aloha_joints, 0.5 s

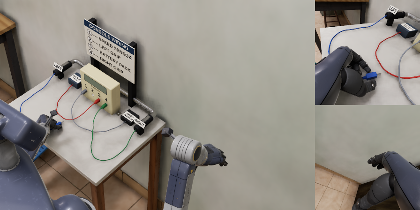R joints 39 73 -30 96 45 -115 19, 520 -282 425, 0 0 -100, 100 0 0, 96, tips 15 -12 123, 21 106 124, 4 106 125, -13 107 122, -28 104 102. L joints 80 1 -44 81 -17 -31 79, 458 495 13, 67 0 -74, -1 -100 0, 11, tips 17 -28 124, 16 -64 125, 6 -43 74, -10 -40 66, -21 -39 60. Torso joints 616. Base. Camera -234 -809 1662, 49 48 -73, 73 -68 4
[1.398, 0.022, -0.764, 1.422, -0.304, -0.533, 1.383, 0.11, 0.017, -0.028, 0.124, 0.016, -0.064, 0.125, 0.006, -0.043, 0.074, -0.010, -0.040, 0.066, -0.021, -0.039, 0.060, 0.678, 1.270, -0.516, 1.681, 0.783, -2.014, 0.325, 1.00, 0.015, -0.012, 0.123, 0.021, 0.106, 0.124, 0.004, 0.106, 0.125, -0.013, 0.107, 0.122, -0.028, 0.104, 0.102, 0.616, 0.000, 0.000, 0.000]

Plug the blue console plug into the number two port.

[1.393, 0.026, -0.765, 1.431, -0.304, -0.552, 1.386, 0.00, 0.017, -0.042, 0.120, 0.018, -0.051, 0.121, 0.007, -0.043, 0.070, -0.010, -0.040, 0.062, -0.021, -0.039, 0.056, 0.677, 1.271, -0.517, 1.679, 0.783, -2.014, 0.325, 1.00, 0.015, -0.012, 0.123, 0.021, 0.106, 0.124, 0.004, 0.106, 0.125, -0.013, 0.107, 0.122, -0.028, 0.104, 0.102, 0.616, 0.000, 0.000, 0.000]
